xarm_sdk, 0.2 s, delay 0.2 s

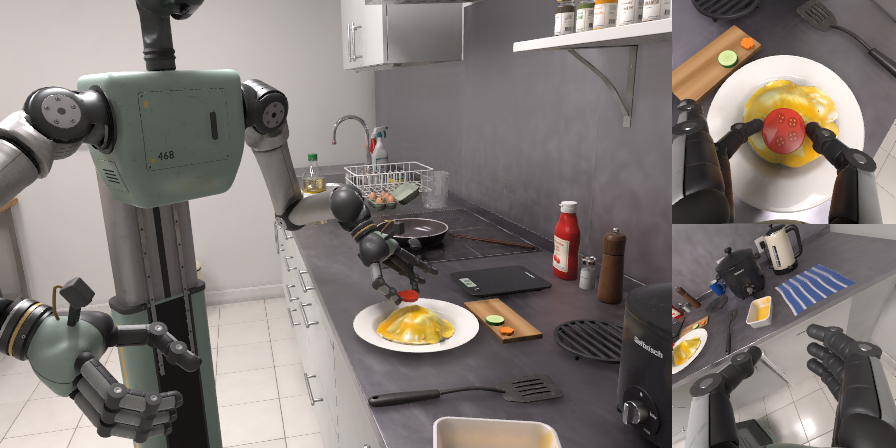R 661 -344 226, 63 64 -44, 59 -76 -25, 53, tips 0 -36 145, 23 34 147, 0 35 147, -23 35 146. L 467 292 83, 66 6 -75, 5 -100 -3, 48, tips 0 34 145, 23 -95 136, 0 -32 147, -23 -95 136. Base. Camera 1161 -569 531, -70 67 -25, 70 71 -5
right.set_servo_cartesian([661.5, -344.2, 226.3, -150.1, -59.5, 11.4])
right.set_gripper_position(356)
right.move_thumb(0.0, -35.7, 144.7)
right.move_index(23.0, 34.1, 146.8)
right.move_middle(0.0, 34.9, 146.7)
right.move_ring(-23.0, 34.8, 146.4)
left.set_servo_cartesian([467.3, 291.7, 83.0, -177.8, -41.5, 1.7])
left.set_gripper_position(326)
left.move_thumb(0.0, 34.2, 145.0)
left.move_index(23.0, -94.5, 136.0)
left.move_middle(0.0, -31.8, 146.9)
left.move_ring(-23.0, -94.7, 135.9)
base.move(0.0, 0.0, 0.0)

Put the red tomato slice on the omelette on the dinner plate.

right.set_servo_cartesian([661.3, -344.4, 226.4, -150.1, -59.5, 11.5])
right.set_gripper_position(357)
right.move_index(23.0, 34.5, 146.8)
right.move_middle(0.0, 35.3, 146.6)
right.move_ring(-23.0, 34.7, 146.4)
left.set_servo_cartesian([486.7, 291.7, 75.5, -177.9, -41.6, 1.6])
left.set_gripper_position(228)
left.move_thumb(0.0, 31.1, 144.2)
left.move_index(23.0, -99.4, 131.9)
left.move_middle(0.0, -27.7, 146.2)
left.move_ring(-23.0, -98.0, 133.1)
